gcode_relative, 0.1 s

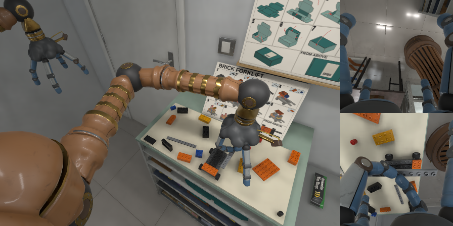R 216 -737 151, 1 1 -100, 20 98 1, 2, tips 0 -11 163, 127 0 172, 0 11 163, -121 0 174. L 745 -120 335, 0 0 -100, 0 -100 0, 195, tips 0 110 179, 110 0 179, 0 -110 179, -110 0 179. Base. Camera -73 -448 748, 69 -14 -71, -29 -95 -9

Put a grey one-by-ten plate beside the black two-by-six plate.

T1 G91 G1 X19.0 Y3.9 Z-0.9 A0.1 B0.2 C0.1 S0.0
